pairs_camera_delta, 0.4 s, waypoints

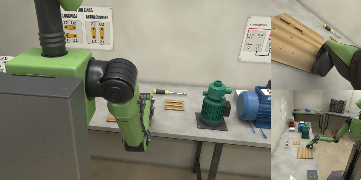R 58 173 1349, -2 89 46, 30 -43 85, 10, tips 17 29 106, 18 65 107, 6 43 74, -10 40 66. Base. Camera 767, 2 -89 -46

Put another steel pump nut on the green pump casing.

position x=+1 y=+0 z=+0 rotation rx=+0.0 ry=+0.1 rz=+0.0 grip=-7 thumb thumb_x=+0 thumb_y=+5 thumb_z=+0 index index_x=+0 index_y=-4 index_z=+1 middle middle_x=+0 middle_y=+0 middle_z=+0 ring ring_x=+0 ring_y=+0 ring_z=+0 | base forward=+0 left=+0 turn_left=+0.0
